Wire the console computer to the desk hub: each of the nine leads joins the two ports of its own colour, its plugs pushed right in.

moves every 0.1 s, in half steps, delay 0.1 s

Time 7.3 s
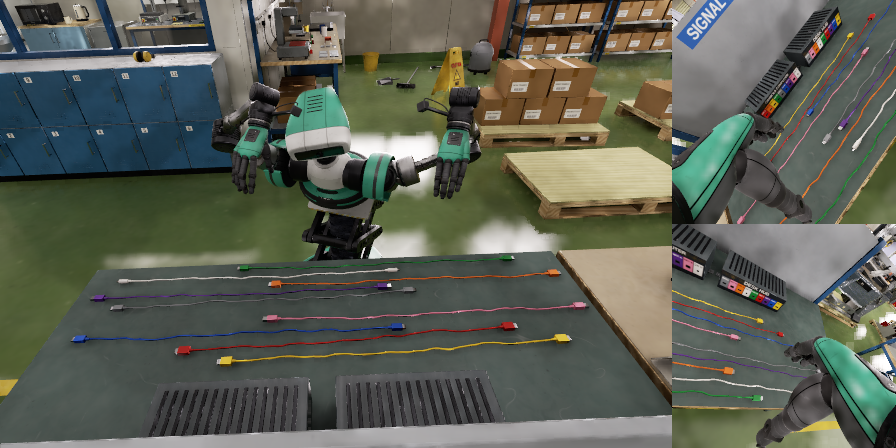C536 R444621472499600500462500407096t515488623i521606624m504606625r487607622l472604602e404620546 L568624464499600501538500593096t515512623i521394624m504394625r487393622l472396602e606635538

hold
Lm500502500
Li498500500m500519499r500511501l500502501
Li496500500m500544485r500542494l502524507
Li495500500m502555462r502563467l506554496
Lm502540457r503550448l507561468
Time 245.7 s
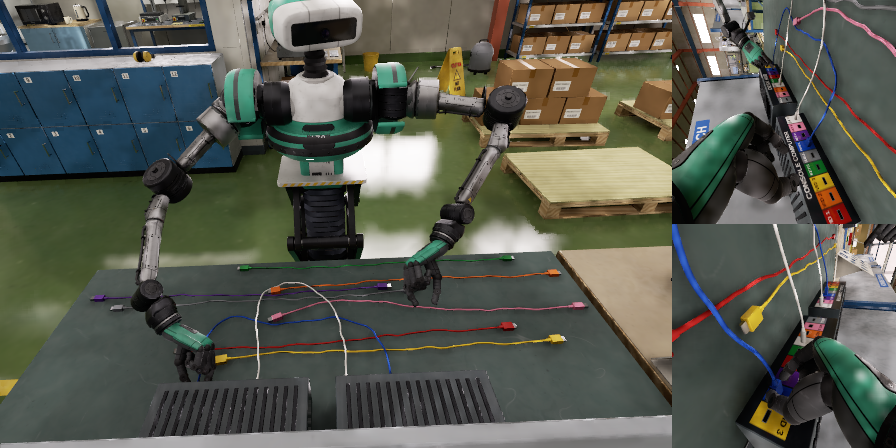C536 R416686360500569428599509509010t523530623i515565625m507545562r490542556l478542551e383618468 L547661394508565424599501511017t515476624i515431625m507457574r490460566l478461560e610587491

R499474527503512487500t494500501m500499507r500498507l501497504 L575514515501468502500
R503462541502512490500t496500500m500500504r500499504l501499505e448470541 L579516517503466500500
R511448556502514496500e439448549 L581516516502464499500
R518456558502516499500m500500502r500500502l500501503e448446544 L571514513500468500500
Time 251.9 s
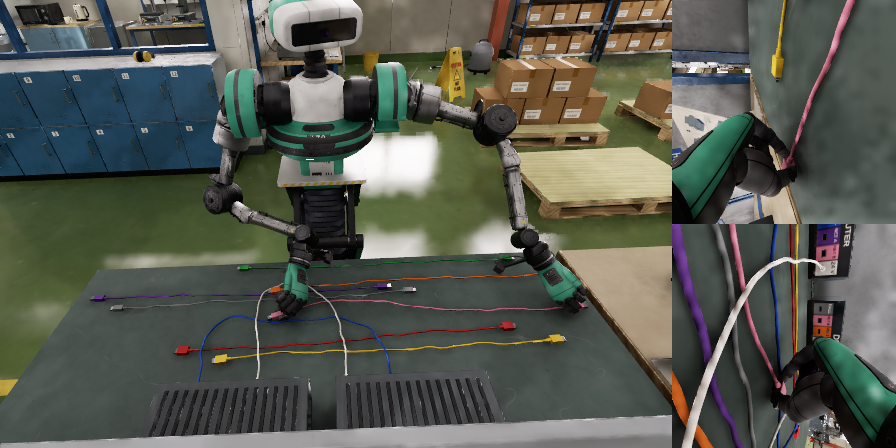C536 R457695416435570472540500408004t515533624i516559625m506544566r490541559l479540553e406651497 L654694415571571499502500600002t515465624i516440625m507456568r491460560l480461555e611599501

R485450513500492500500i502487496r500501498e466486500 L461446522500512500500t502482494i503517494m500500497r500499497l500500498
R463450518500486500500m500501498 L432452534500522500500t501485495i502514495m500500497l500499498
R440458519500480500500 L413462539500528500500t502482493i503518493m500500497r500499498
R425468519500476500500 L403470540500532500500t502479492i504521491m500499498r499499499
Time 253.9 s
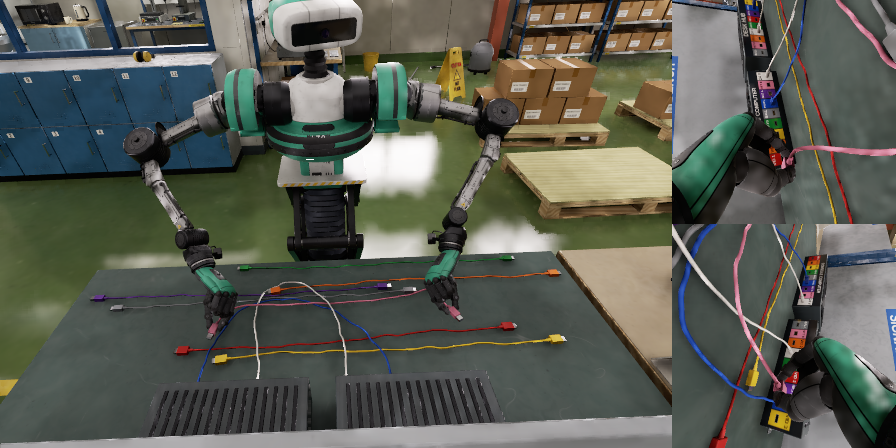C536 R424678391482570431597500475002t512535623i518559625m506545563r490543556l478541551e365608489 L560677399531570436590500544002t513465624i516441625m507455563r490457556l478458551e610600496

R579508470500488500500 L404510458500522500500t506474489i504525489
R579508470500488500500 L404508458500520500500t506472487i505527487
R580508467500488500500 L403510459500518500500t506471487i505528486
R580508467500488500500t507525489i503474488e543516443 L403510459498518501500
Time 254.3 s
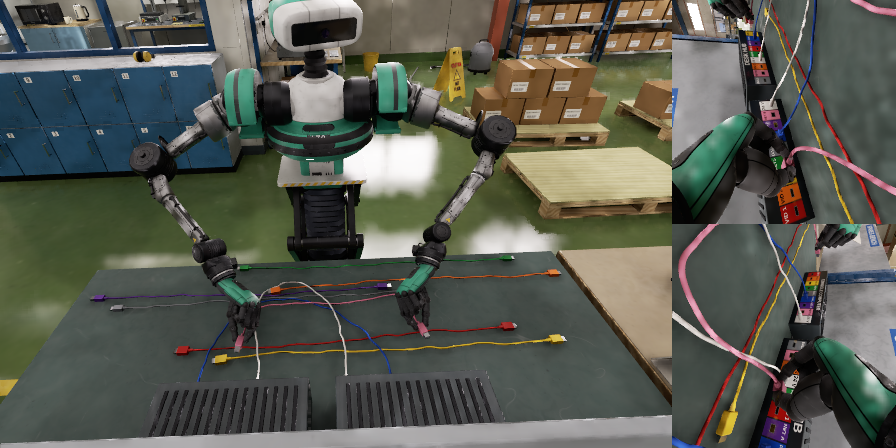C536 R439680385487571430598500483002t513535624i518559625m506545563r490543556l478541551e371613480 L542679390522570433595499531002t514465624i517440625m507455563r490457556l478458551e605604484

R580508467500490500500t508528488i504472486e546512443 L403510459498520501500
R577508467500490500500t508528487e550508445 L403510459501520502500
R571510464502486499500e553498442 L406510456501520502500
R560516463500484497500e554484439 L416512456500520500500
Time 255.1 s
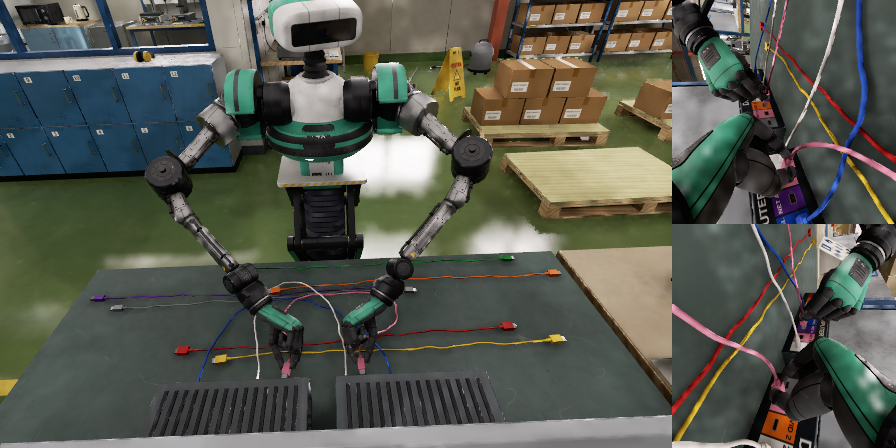C536 R466686370500571429600500500002t519535624i516559625m506545563r490543556l478541551e391611456 L508685372503571429600499504002t515465624i516441625m507455563r490457556l478458551e581605456

R497502497t499516494i503483493 L500504497500502500500t505479492i503520492m500500499
Rt499512496i501487495 Lt505487496i502512496
hold
Lt502486496
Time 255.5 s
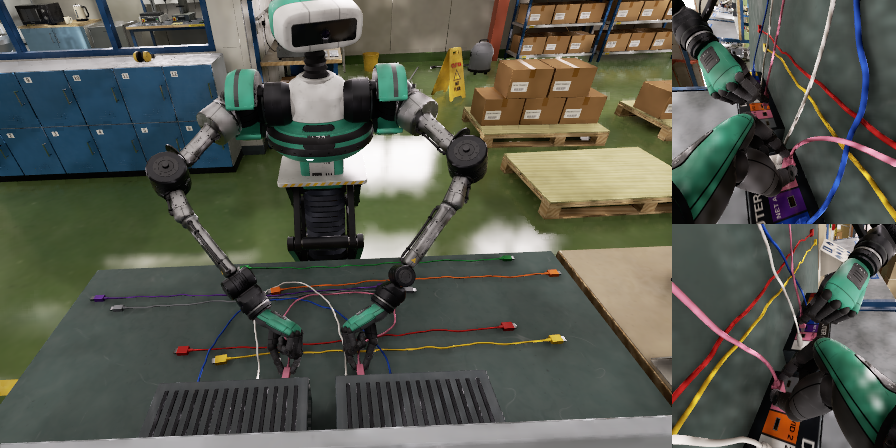C536 R465686368500571429600501501003t517534624i516559625m506545562r490543556l478542550e393607453 L507686370501570429600499501003t517465624i516440625m507455562r490457556l478458551e578603454

hold
hold
L500498500
hold
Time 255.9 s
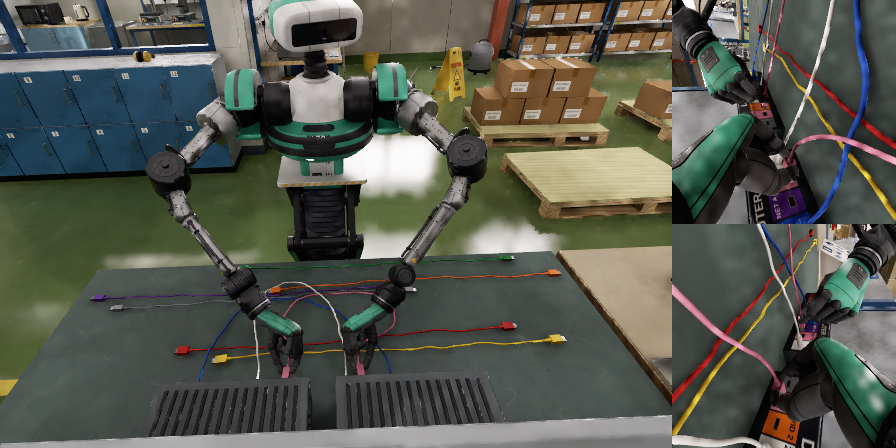C536 R465686368500571429600500501003t517534624i516559625m506545562r490543556l478542550e393607453 L507686370501570429600499501003t518466625i516440625m507455562r490457556l478458551e578603454

hold
Lt500486495m500500501
L502498499e504510507
Le505516509
hold
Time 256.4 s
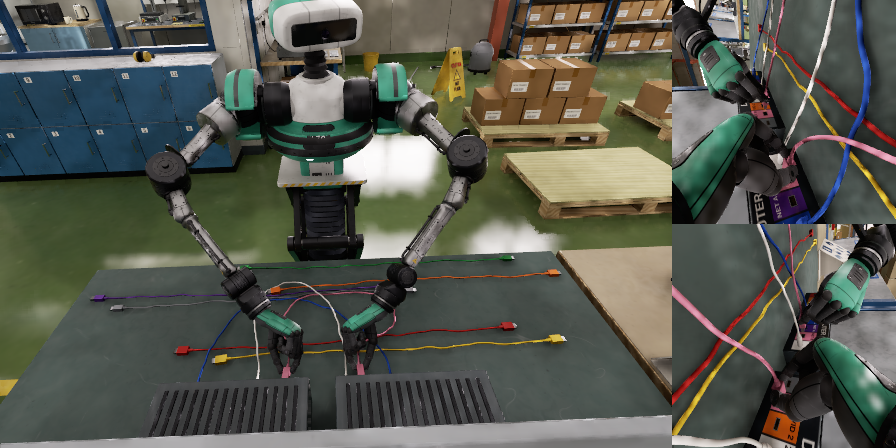C536 R465686368500571429600500501003t517534624i516559625m506545562r490543556l478542550e393607453 L507686370501571429600499501003t517466624i516440625m507455563r490457556l478458551e578604454

Rt499513496 L500500500498500501500e506524516
Le506540523
Le508546528
Le504552530
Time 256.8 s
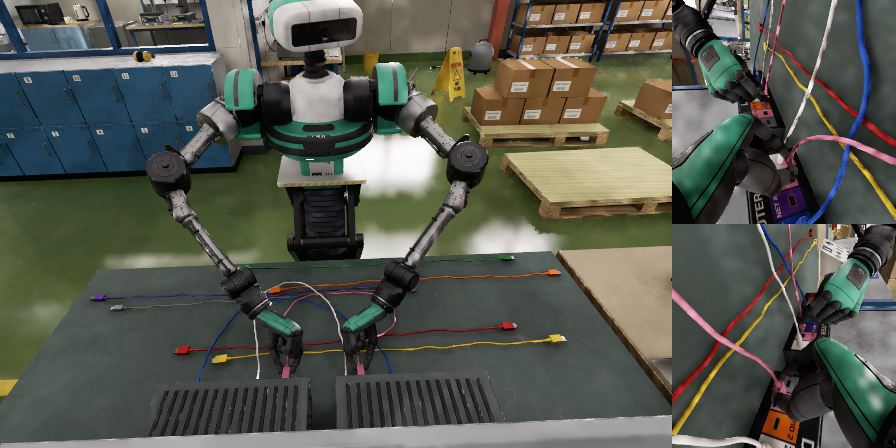C536 R465686368500571429600500501004t515533624i516559625m506545562r490543556l478542550e393607453 L507686370501570429600500501003t517466624i516440625m507455563r490457556l478458551e580609457

Le501552533
L503500500t500486495i502514495e496554532
Le491554533
Le486556533
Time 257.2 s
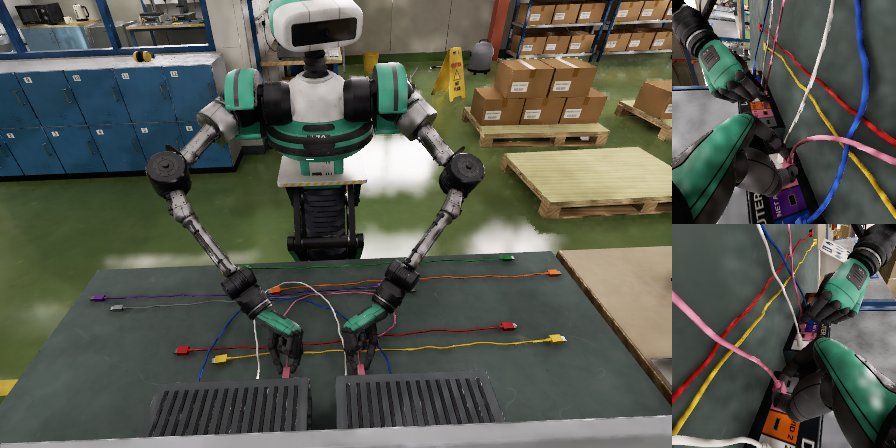C536 R465686368500571429600500501004t515533624i516559625m506545562r490543556l478542550e393607453 L507686370500571429600500500003t516466624i516440625m507455563r490457556l478458551e579623466

L500498500499498498500e479554534
Le473554533
Le467552533
Le460552533
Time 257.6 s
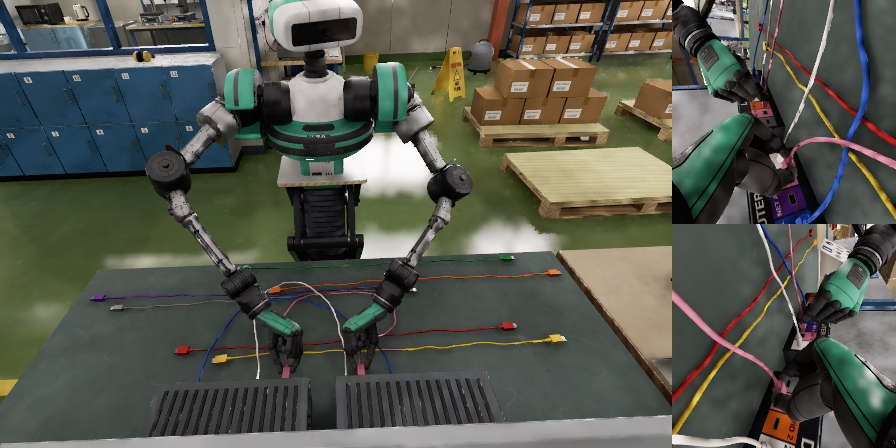C536 R465686368500571429600500501004t515533624i516559625m506545562r490543556l478542550e393607453 L507686370501570429600500501003t516466624i516440625m507455563r490457556l478458551e574634473

L502500499e467538525
Le483518511
hold
L500498500
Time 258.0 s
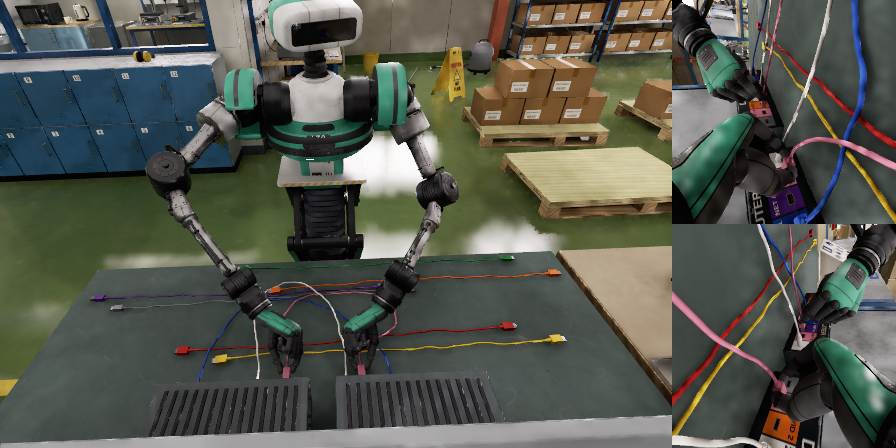C536 R465686368500571429600500501004t515533624i516559625m506545562r490543556l478542550e393607453 L507686370501570429600500501003t516466624i516440625m507455563r490457556l478458551e570639476

hold
hold
Re496518511
Re492538522
Rt502515495i502486495m500500501e493546526
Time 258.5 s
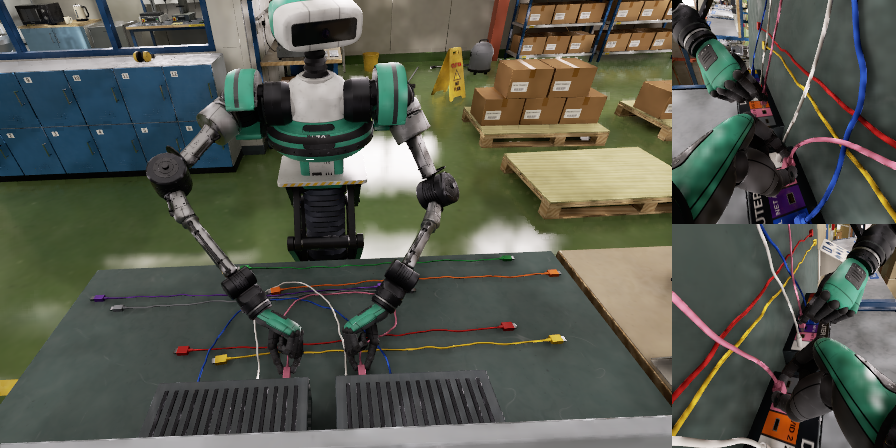C536 R465686368500571429600500501004t515533624i516559625m506545562r490543556l478542550e393608454 L508686370501570429600500501003t516466624i516440625m507455563r490457556l478458551e570639476

R500498500t502514496i502487496e498544525
Re501544526
Re503544526
Re508546528
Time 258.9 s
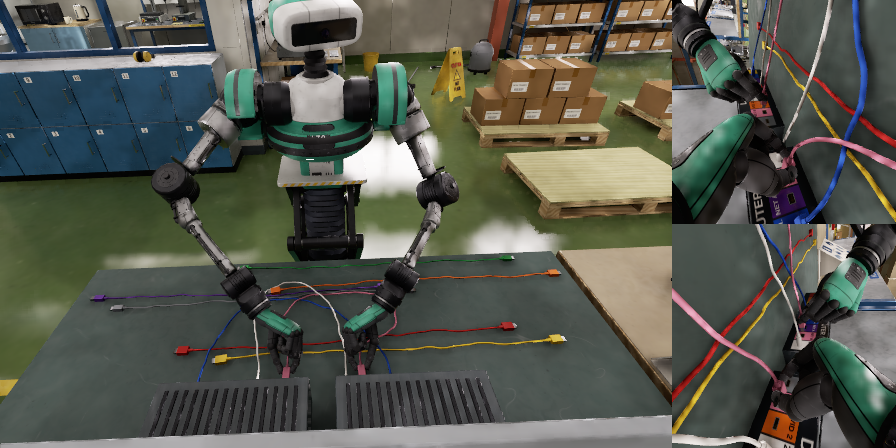C536 R465686368500571430600501501003t515534624i516560625m507545563r490543556l478542550e392618460 L507686370501570429600500501003t516466624i516440625m507455563r490457556l478458551e570639476

R500498500497500500500e510544528
R499498498e515544527
Re519544526
Re523544528
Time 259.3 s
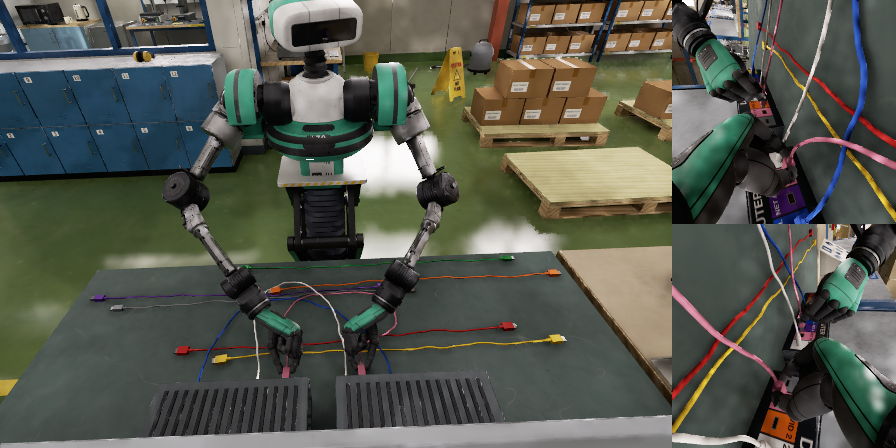C536 R465686368501570429600500501003t515534624i516560625m507545563r490543556l478542550e394627466 L507686370501570429600500501003t516466624i516440625m507455563r490457556l478458551e570639476

Re526542528
Re530540527
R497500500e529534522
Re517520514
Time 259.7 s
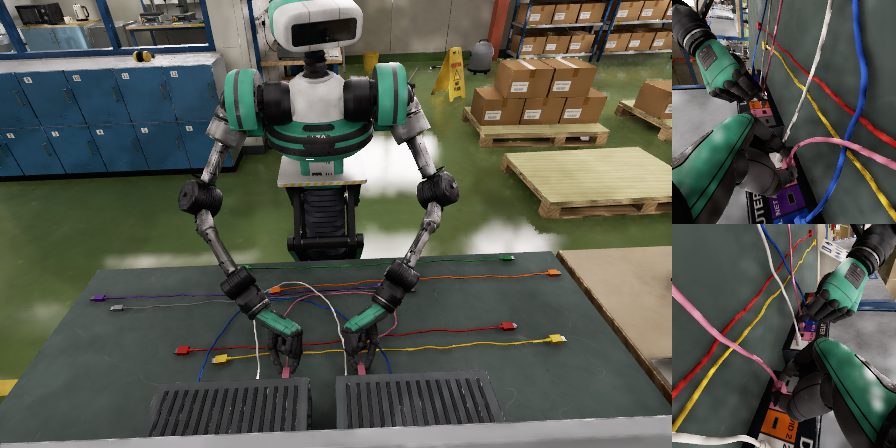C536 R465686368501570429600500501003t515534624i516560625m507545563r490543556l478542550e400636471 L507686370501570429600500501003t516466624i516440625m507455563r490457556l478458551e570639476

hold
hold
hold
R504502492502498499500 L498500488500502503500
R506506482500494497500 L498502478498506504500
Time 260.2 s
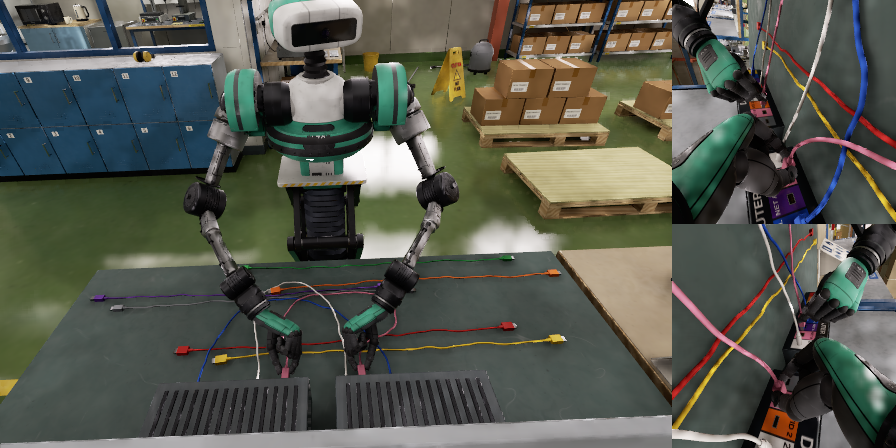C536 R465686368501570429600500501003t515534624i516560625m507545563r490543556l478542550e402639472 L507686370500570429600500501003t516466624i516440625m507455563r490457556l478458551e569639475

R504504483 L498504478
R501502489 L501502486
R501500492 L501500492
R501498492 L499498493
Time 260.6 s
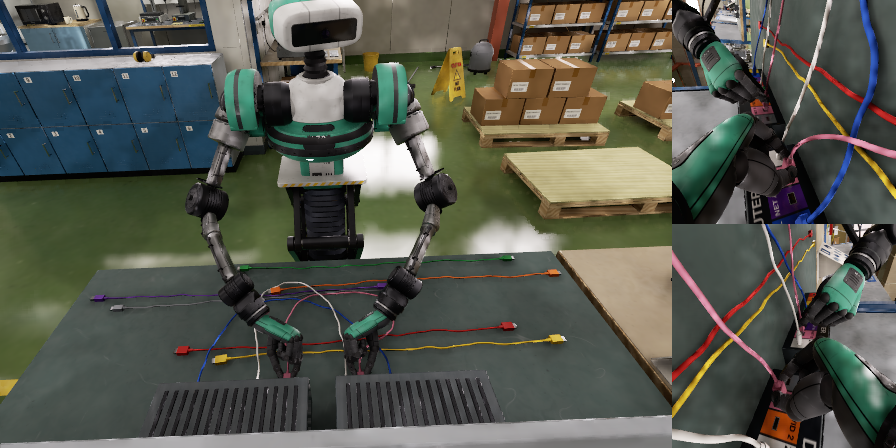C536 R466687365503571429600499504003t515534624i516560625m507545563r490543556l478542550e404638470 L507687366497569428600502498003t516466624i516440625m507455563r490457556l478458551e567638473

R499498490 L501498492
R499498490 L502500490
R498498488t502516494i503484494 L501500489
R498500486t501520492i503481492l500500501 L501500489t501483494i502516494
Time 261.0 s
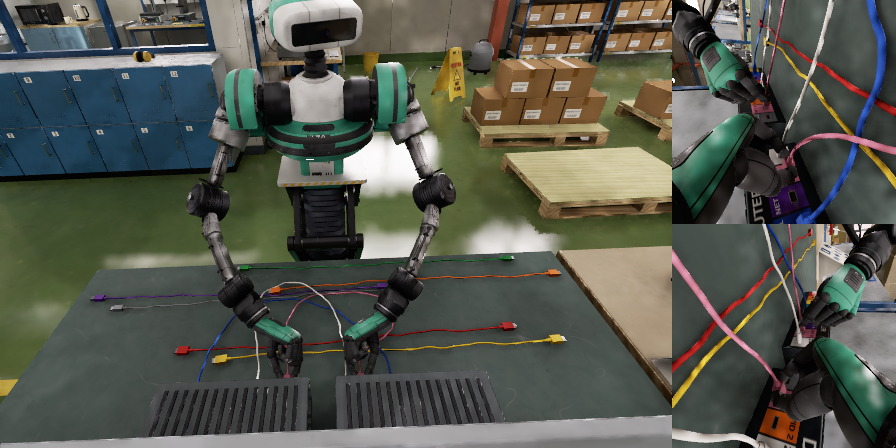C536 R466687364503571429600499504003t516534624i516559625m507545563r490543556l478542550e406638469 L507686365497569428600502498003t516466624i516440625m507455563r490457556l478458551e566638471

Rt501523491i504478491 Lt502480492i503519492
Rt501525490i505476489 Lt502477491i504522491
Rt500528488i505473487 L502500493t503475489i505524489
Rt501529487i506472486 Lt502472487i504527487
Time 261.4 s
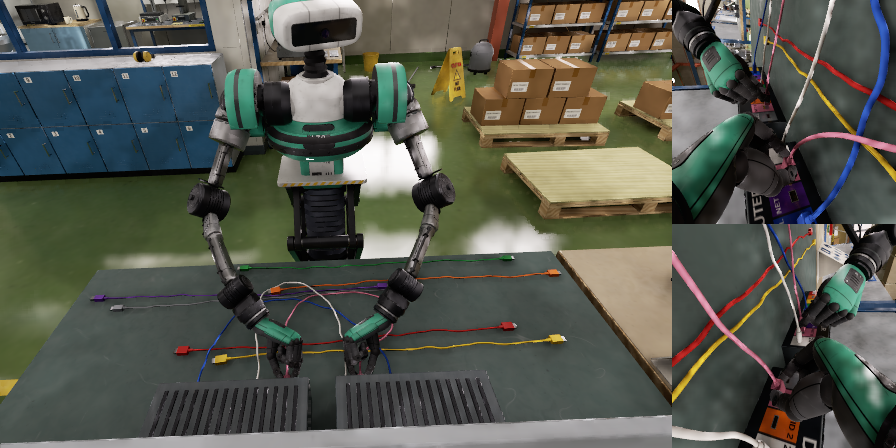C536 R466687363503571429600499504003t517534624i516559625m507545563r490543556l478542551e406638469 L507686364497569428600502498002t516465624i517440625m507455563r490457556l478458551e566638471

Lt502471487i504529486
Rt500529487
hold
hold
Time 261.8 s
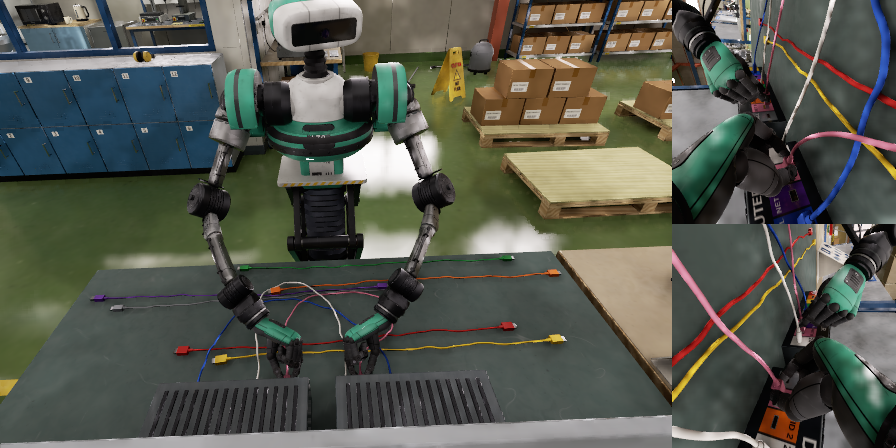C536 R466687363504571429600499504002t517534624i516559625m507545563r490543556l478542551e406638468 L507686364497569428600502498002t516465624i516440625m507455563r490457556l478458551e566638471

hold
hold
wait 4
R499498496 L501500492500500497500
R500498500 L501500489500502497500
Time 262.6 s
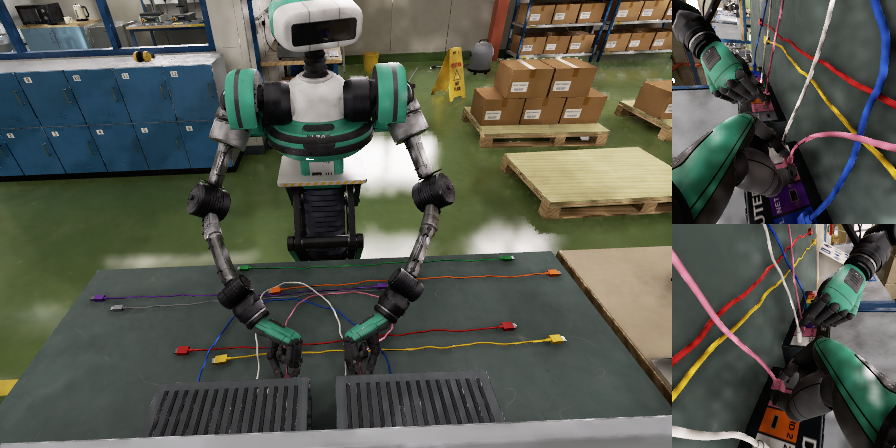C536 R466687363503571429600499504003t517534624i516559625m507545563r490543556l478542551e406637468 L507686364497569428600502498002t516465624i516440625m507455563r490457556l478458551e566638471

R500500506 L501500489499504496500
R499502511 L503500487499504496500
R500502516t499522492i504478491m500500499l501500499 L501500486499504496500
R499502514t499513496i503486495 L500500484499504496500
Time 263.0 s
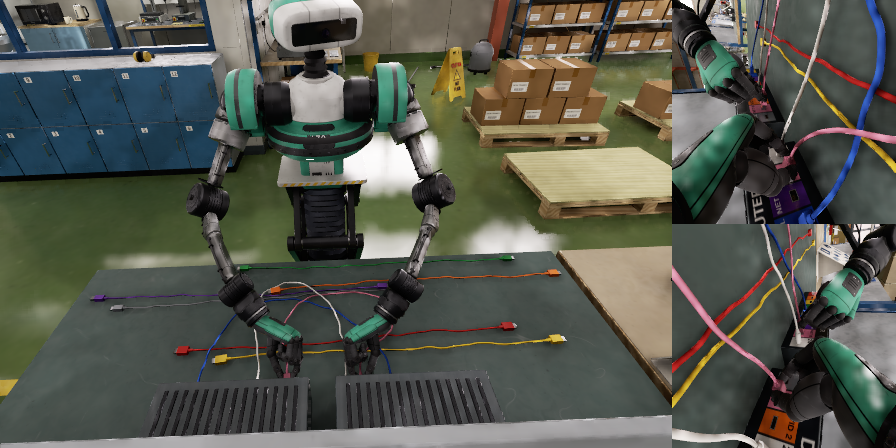C536 R466687365503570429600499504002t515534624i516559625m507545563r490543556l478542551e405638470 L507686364497570428600499495002t517465624i516440625m507455563r490457556l478458551e565637470

Rt499512496i502487495 L501500483
Rt502513496 L501500483499500498500
Rt503513496 L501500483499500498500
L503500485
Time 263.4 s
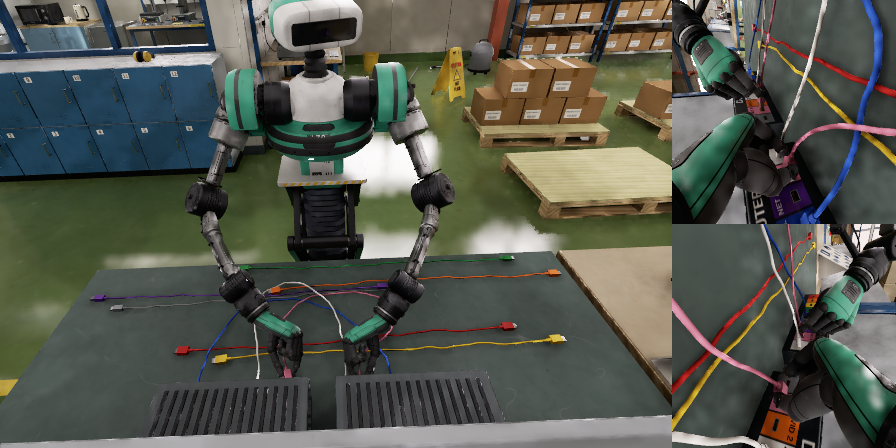C536 R466687367503570429600499504003t511534624i516559625m507545562r490543556l478542550e403639471 L507686363497570429600497493002t518464624i516440625m507455563r490457556l478458551e565636469

hold
Rt504513496m500500501
hold
hold
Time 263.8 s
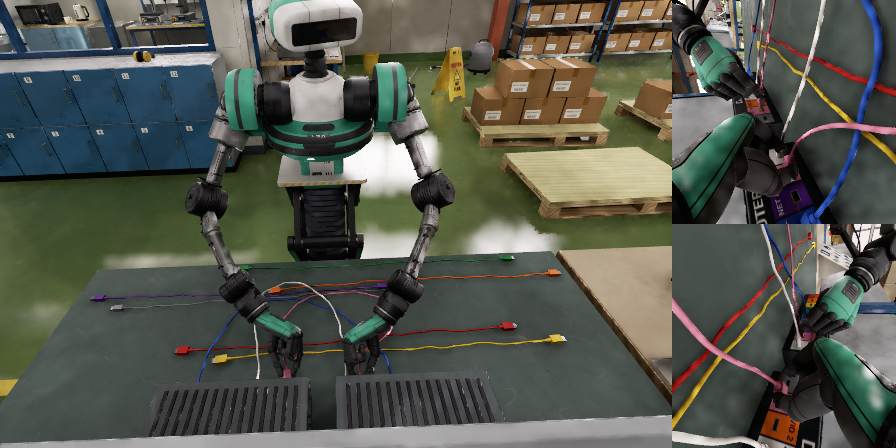C536 R466687367503570429600499504003t512534624i516559625m507545562r490543556l478542550e403639471 L507686363497570429600496493002t519464624i516440625m507455563r490457556l478458551e565636469

hold
hold
R500504494
R499504493
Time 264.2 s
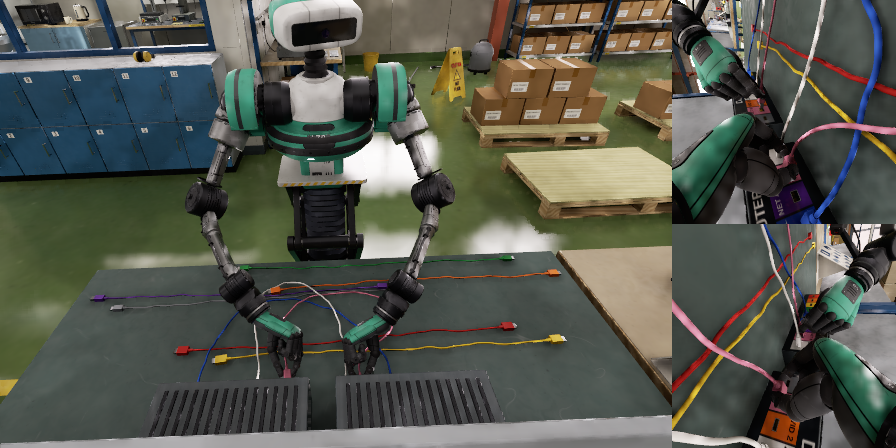C536 R466687367503570429600499504003t514534624i516559625m507545563r490543556l478542550e403639471 L507686363497570429600496493002t519464624i516440625m507455563r490457556l478458551e565636469

hold
hold
hold
hold
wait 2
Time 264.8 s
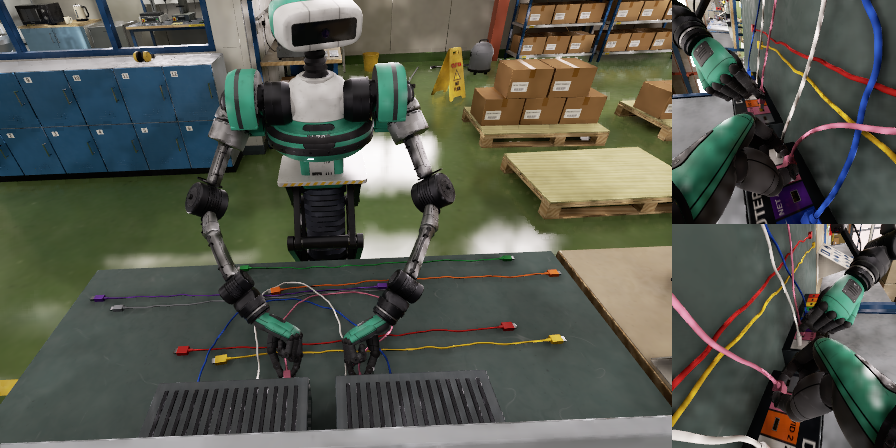C536 R466687367503570429600499504003t514534624i516559625m507545563r490543556l478542550e404638471 L507686363497570429600496493002t519464624i516440625m507455563r490457556l478458551e565636469

hold
hold
Rt503514496i502487496l500500501
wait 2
R500504494502504496500 L506500482497502497500
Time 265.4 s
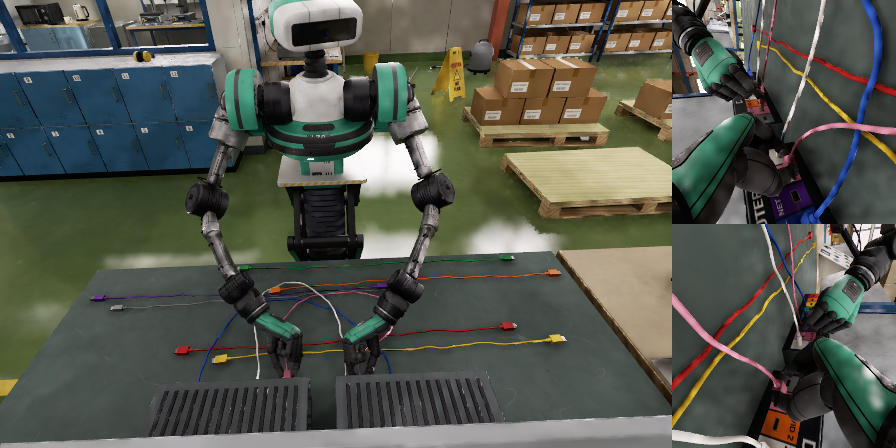C536 R466687367503570429600499504003t515534624i516560626m507545563r490543556l478542551e404638471 L507686363497570429600496493002t519464624i516440625m507455563r490457556l478458551e565636469

R500504494503508495500 L506498479499504496500
R500502494505510493500 L506498479498504494500
R501502492504510492500 L508500478498504494500
R499504490502510493500 L506500479499504493500
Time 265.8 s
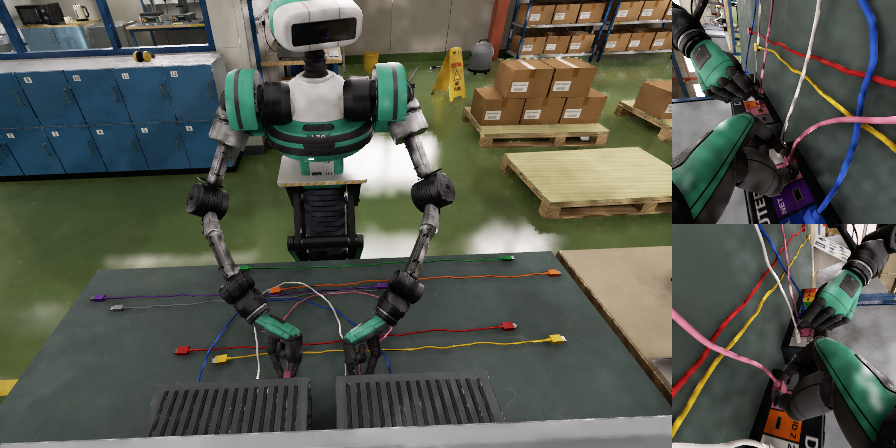C536 R466687366502572430600495498003t515534624i515560626m507545563r490543556l478542551e404639472 L507686362497570428599493489001t519464624i516440625m507455563r490457556l478458551e564635468

R501502492502510493500 L505500481500504494500
R499500493502510493500 L505500481499504496500
R499502493502510493500 L505502481497502497500
R501504492 L505502481497500497500
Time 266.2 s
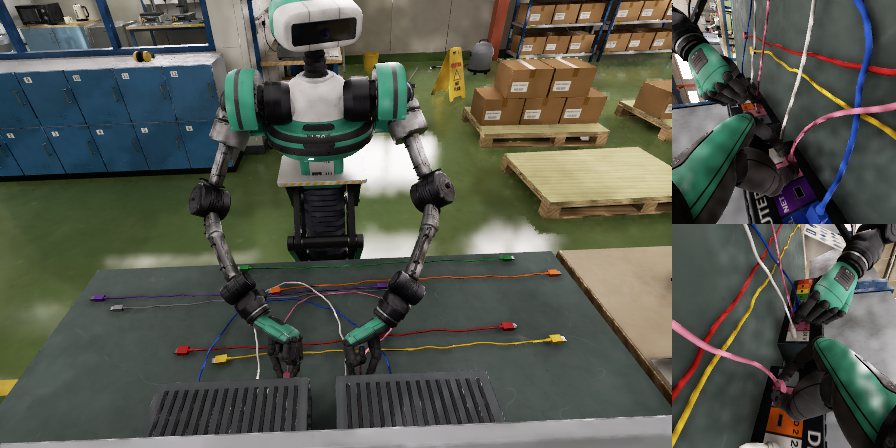C536 R466687365501572431599489491003t515534624i515560626m507545563r490543556l478542551e405640472 L507686362497570429598490485001t520464624i516440625m507455563r490457556l478458551e563634466

R501504489502502499500
R501504486
R501504486
R501502486
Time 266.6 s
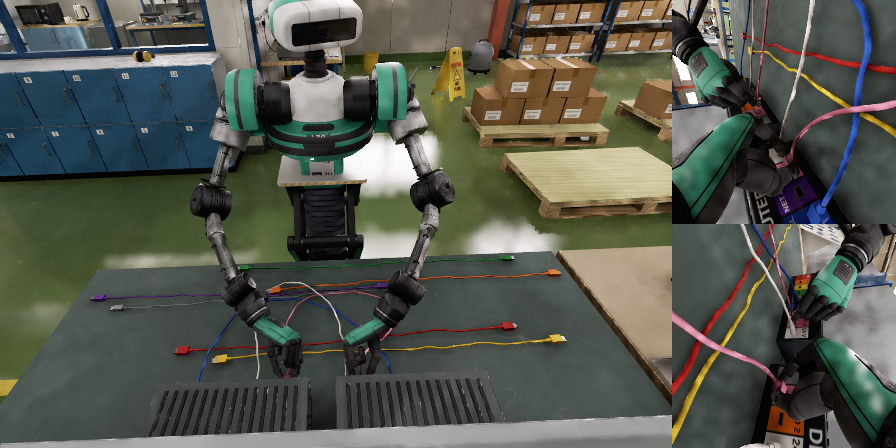C536 R466687364501573431599488489003t516534624i515560626m507545563r490543556l478542551e406640472 L507686362497570429598489485001t521464623i516440625m507455563r490457556l478458551e563634465

R498500486t500514495i503484494
R497502484t499516494i503481493
R496502483t499519493i504478491
Rt499522491i504475489
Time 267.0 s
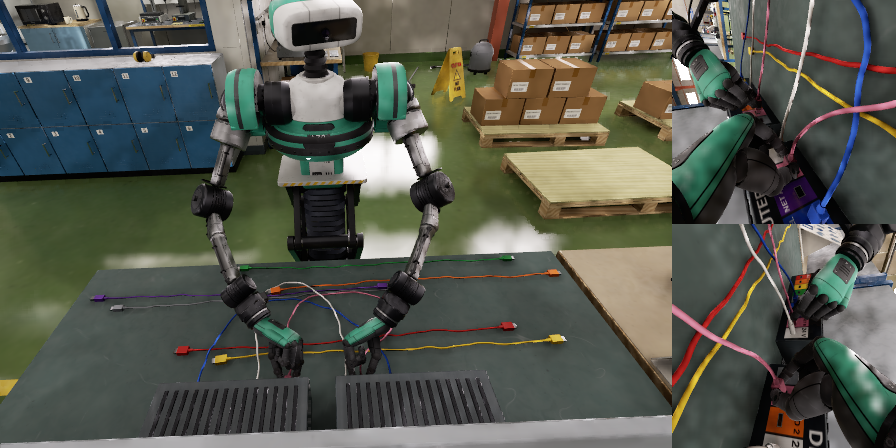C536 R466687363501573432599488489002t517535624i516560625m507545563r490543556l478542551e407640471 L507686362497570429598489485001t521464623i516440625m507455563r490457556l478458551e563634465

Rt500525489i505473487
R495504488t500528487i503470485
hold
hold
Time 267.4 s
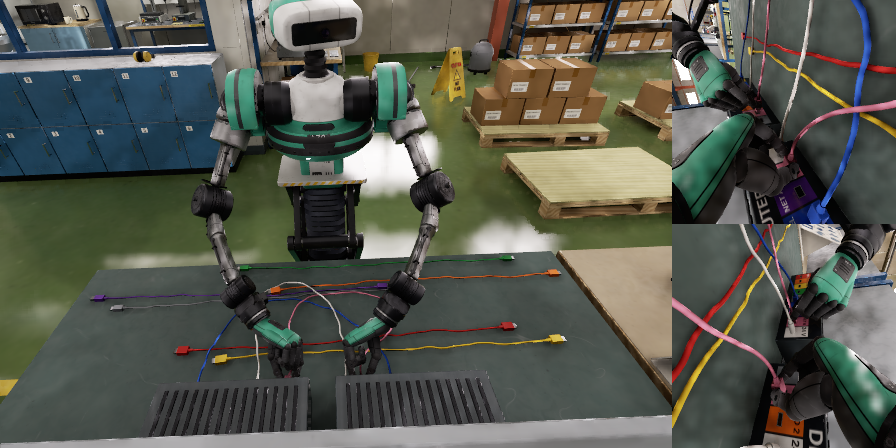C536 R466687362501573432599488489002t517535624i516560625m507545563r490543556l478542551e408639470 L507686362497570429598489485001t521464623i516440625m507455563r490457556l478458551e563634465

Ri505471486
hold
hold
hold
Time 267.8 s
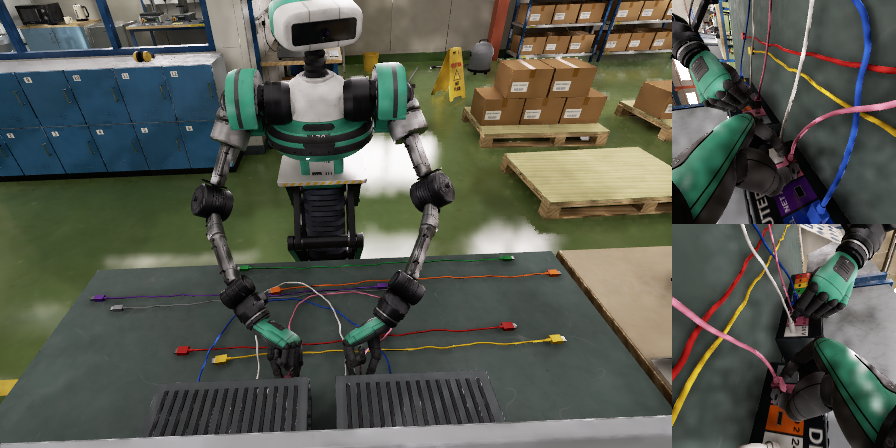C536 R466687362501573432599488489002t517535624i516560625m507545563r490543556l478542551e408639470 L507686362497570429598489485001t521464623i516440625m507455563r490457556l478458551e563634465

hold
hold
hold
R499502493 L503502479499500498500
R499502498
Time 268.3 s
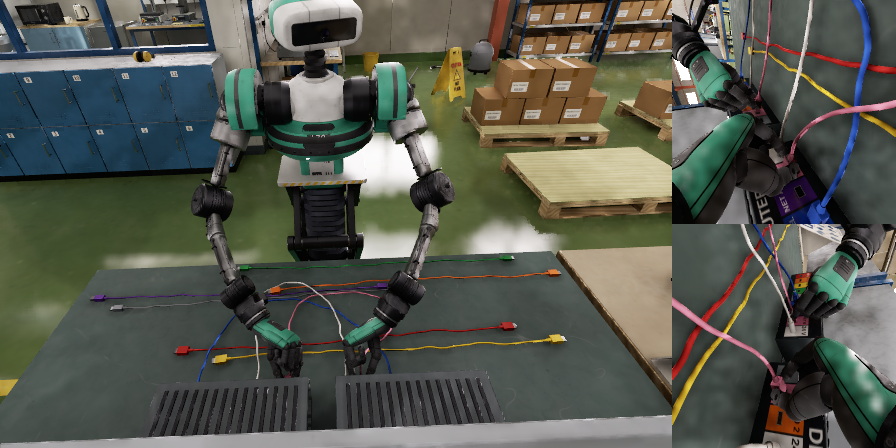C536 R466687362501573432599488489002t517535624i516560625m507545563r490543556l478542551e408639470 L507686362497570429598489485001t521464623i516440625m507455563r490457556l478458551e563634465

R500504506 L505504478497500497500
R499504511t500524490i505473488 L504504476
R499502511t501516494i503481492m500500499l500500499 L504502476499502498500
R499504508t503511497i502486495 L505502478499502498500
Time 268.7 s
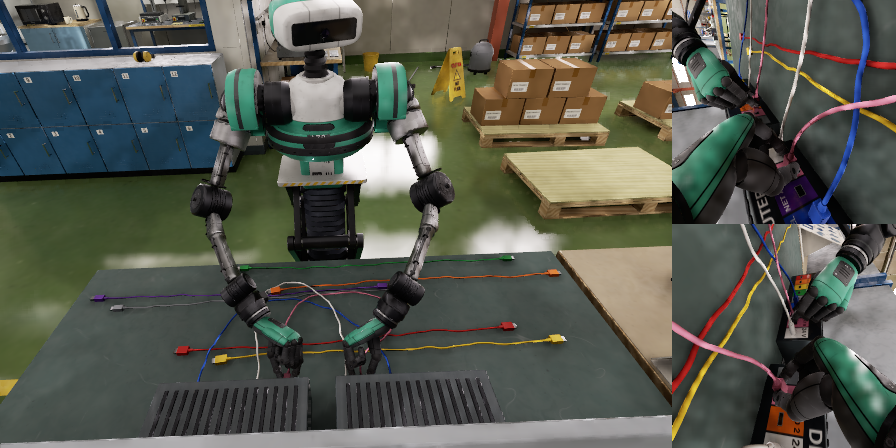C536 R466687364501573431599488489002t512535623i516560625m507545563r490543556l478542551e406640472 L507686361498570429598487484001t522463623i516440625m507455563r490457556l478458551e563633464

R501504504 L504504476
Rl501500500 L504504476
hold
hold
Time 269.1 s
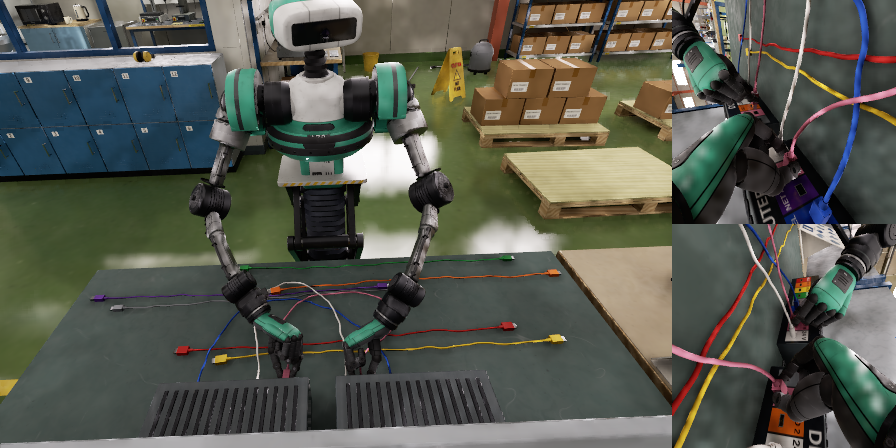C536 R466687366501573431599488489004t513533624i516559625m507545562r490543556l478542550e405641473 L507686360497570429598487483001t523463623i516440625m507455563r490457556l478458551e562633463

hold
R500504494t503514496i502487496m500500501
R499504493
hold
R500504494
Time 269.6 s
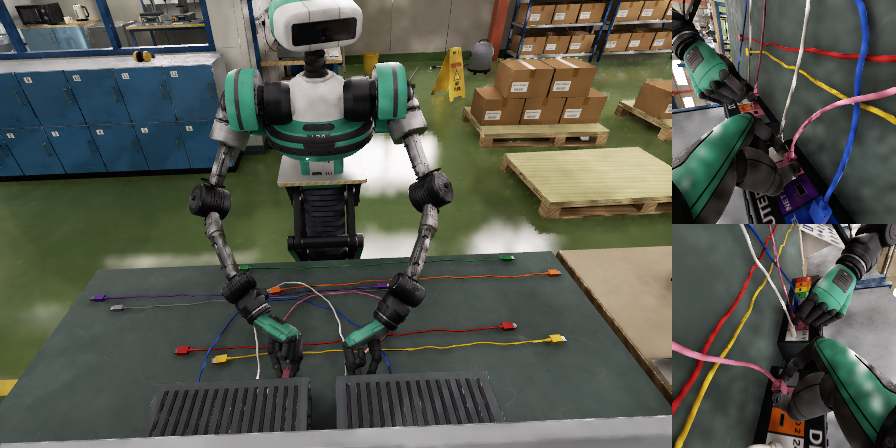C536 R466687366501573431599488489003t513534624i516559625m507545563r490543556l478542550e405641473 L507686360497570429598487483001t523463623i516440625m507455563r490457556l478458551e562633463

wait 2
R501502492505496503500t504514495 L502500490
R503502487508492506500 L502498499
R503502487508490506500 L500500500499500498500
R502500493505490506500
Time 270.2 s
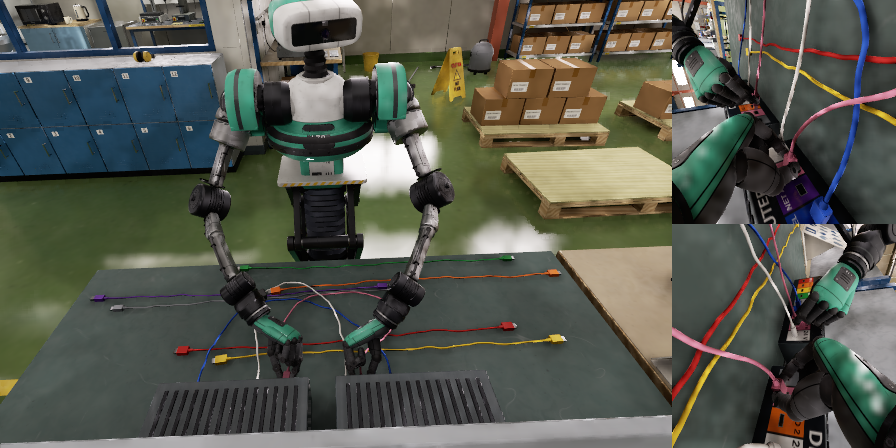C536 R466688365501575433599491491003t514534624i516559626m507545563r490543556l478542550e406639471 L507686361497570429598487483001t522463623i516440625m507455563r490457556l478458551e563633464

R500498494504494505500
R501498492
R501500492
R501500492
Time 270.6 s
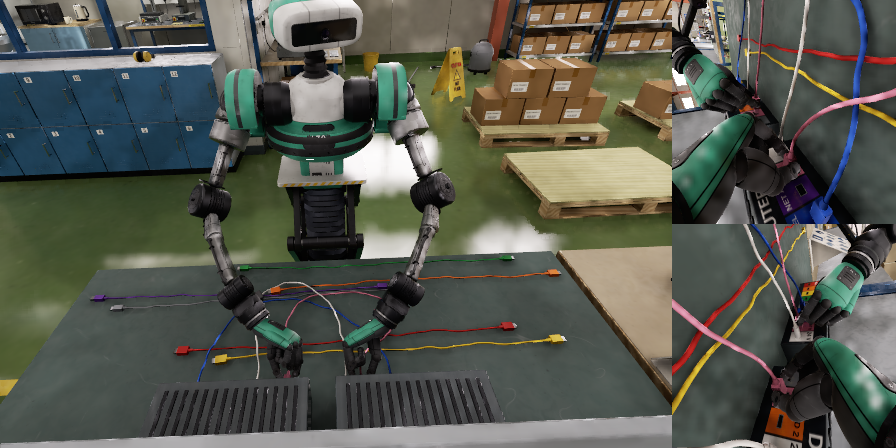C536 R466688363502577436600494496003t515534624i516560626m507545563r490543556l478542550e407637468 L507686361497570429597486483001t522463623i516440625m507455563r490457556l478458551e563633464

R499500490
R499500490
R498500488t502516495i503483494
R498500488t501519493i503480492
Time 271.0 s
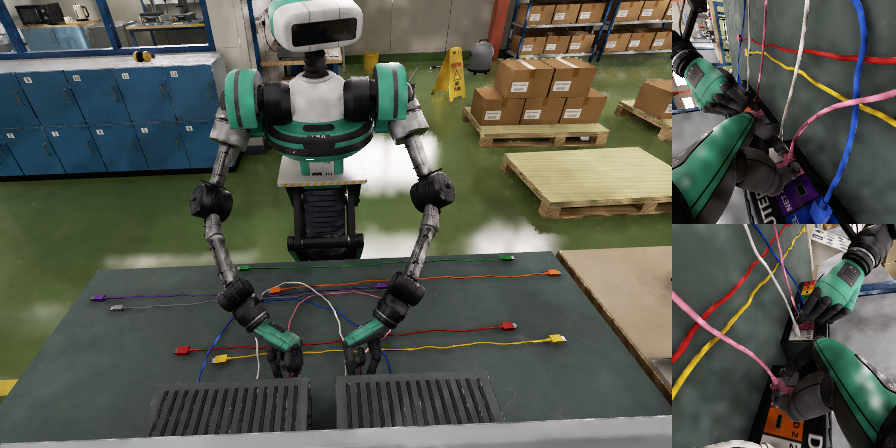C536 R466688362502577436600494496003t516534624i516560626m507545563r490543556l478542550e409637467 L507686361497570428597486483001t522463623i516440625m507455563r490457556l478458551e563633464

R497500490t501522492i504478490 Lt498473488
Rt501524490i505475488
Rt502527488i506473486
Rt502529487i505472486
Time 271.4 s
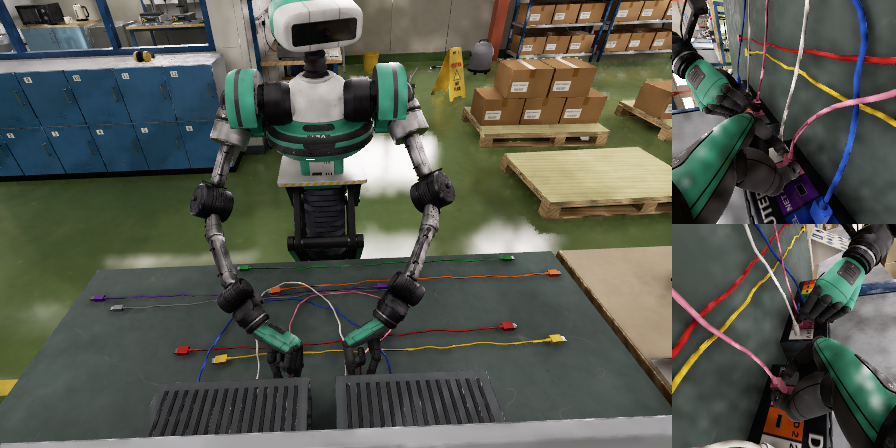C536 R466688361502577436600494496003t516534624i516559625m507545563r490543556l478542550e409637466 L507686361497570428598486483001t522463623i516440625m507455563r490457556l478458551e563633464

Rt503530487i506470485
R495496491500498503500t503531486i507468484
R494494490500494506500t503531485i506468483
R494494487498492507500
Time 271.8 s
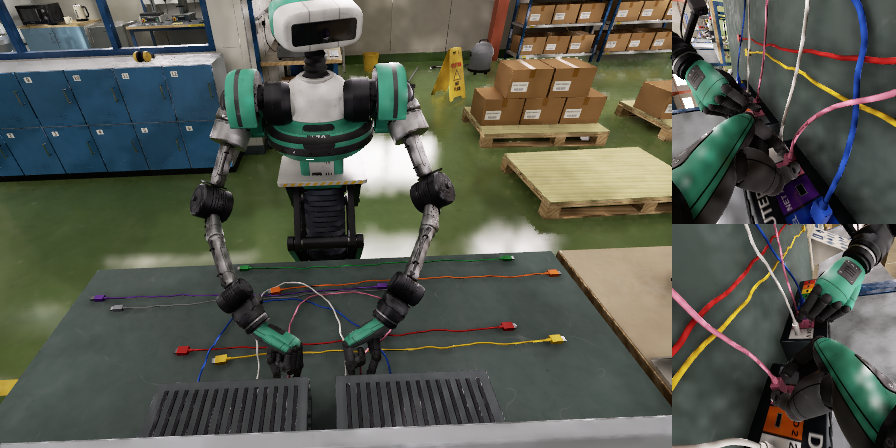C536 R466688361502577436600495497002t516535624i516559625m507545563r490543556l478542550e409636465 L507686361498570428597486483001t522463623i516440625m507455563r490457556l478458551e563633464

R493498485500494506500
R493498485498494504500
R494498484497494505500 L500500497
R496498483497496505500
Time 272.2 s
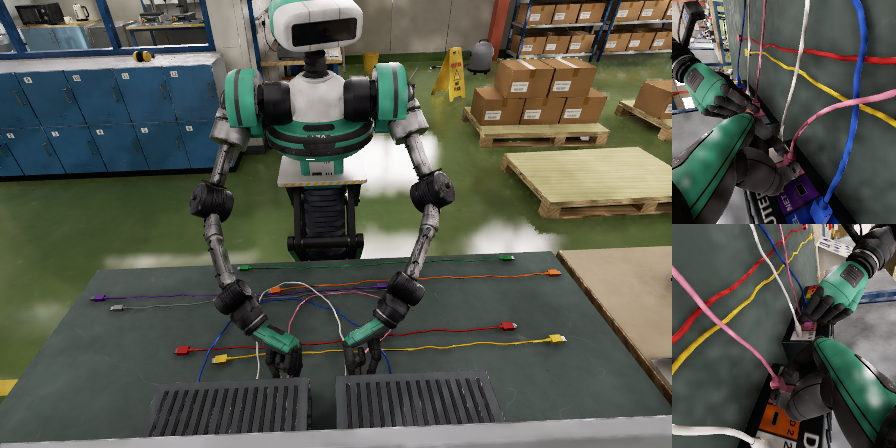C536 R466687360503577436600499504002t518536623i516560625m507545563r490543556l478542550e410634463 L507686361497570428598486483001t522463623i516440625m507455563r490457556l478458551e563633464

R496498483498498504500t500530485
hold
R494498484
hold
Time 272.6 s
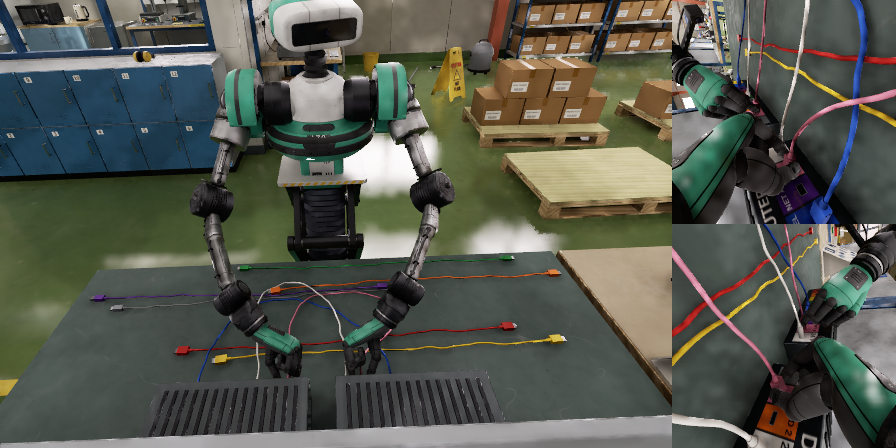C536 R466687360502577437600502506001t518536623i516560625m507545563r490543556l478542550e411634462 L507686361497570428598486483001t522463623i516440625m507455563r490457556l478458551e563633464

Rt498530486
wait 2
R492496481497498503500t498532485i507466481
R490496479497496505500i507465481
R491494476497494505500t502533483
R492496478498494507500
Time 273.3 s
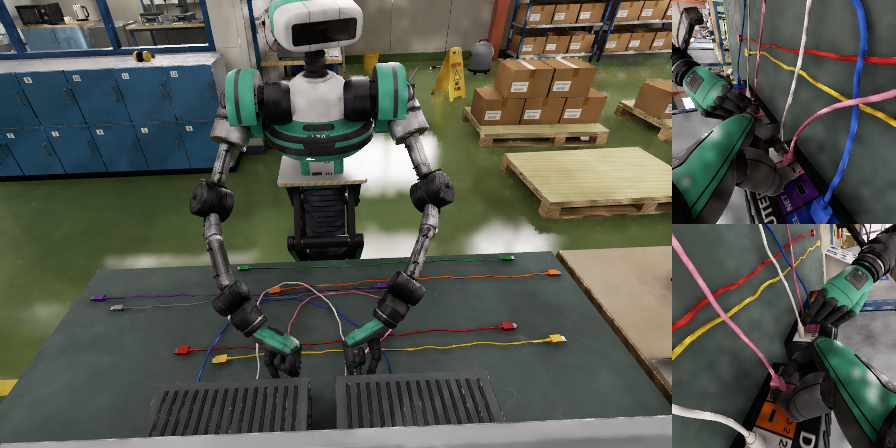C536 R465687359502577436600504508002t518536623i516560625m507545563r490543556l478542550e411633461 L507686361497570428598486483001t522463623i516440625m507455563r490457556l478458551e563633464

R492496478498496507500
R492496478497496505500
R492496478497496505500
R492496478497496505500
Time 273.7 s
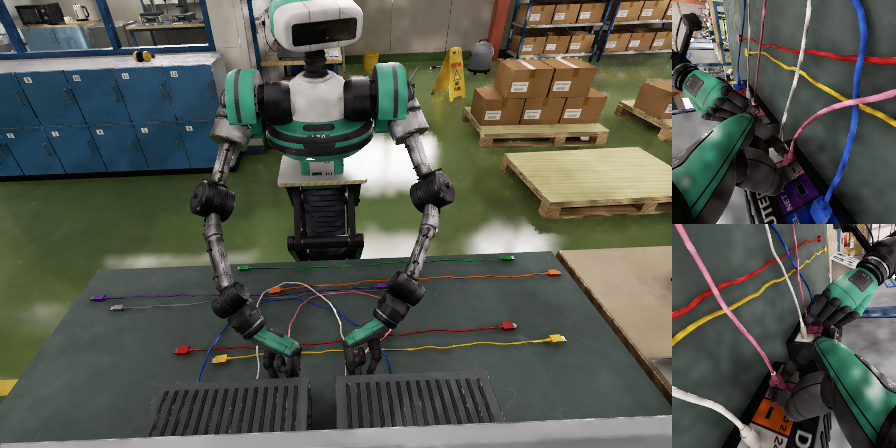C536 R465687358503577437599508514001t521537623i516560625m507545563r490543556l478542550e413631459 L507686361497570428598486483001t522463623i516440625m507455563r490457556l478458551e563633464

hold
hold
hold
R497500487t498516494i503480493 L499500498t499486495i503516495
